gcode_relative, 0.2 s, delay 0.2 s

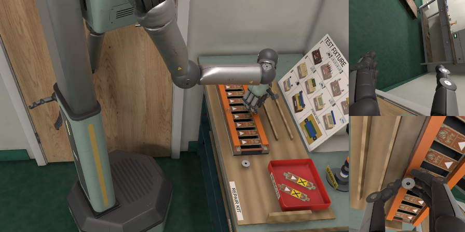R 508 -329 851, 0 -1 -100, -100 1 0, 26, tips 0 -19 145, 23 17 147, 0 24 147, -23 18 146. L -218 254 655, -87 -17 -47, -50 39 77, 126, tips 0 76 145, 23 -74 147, 0 -74 147, -23 -74 147. Base. Camera -353 -1021 1845, 39 58 -71, 85 -53 3

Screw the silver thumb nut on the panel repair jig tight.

T1 G91 G1 X-0.6 Y-1.1 Z0.6 A0.0 B-0.3 C-25.1 S8.5
T1 M100 (thumb) 0.0 14.5 -6.0
T1 M100 (index) 0.0 -8.0 -3.2
T1 M100 (middle) 0.0 -7.4 -2.4
T1 M100 (ring) 0.0 -7.6 -3.7
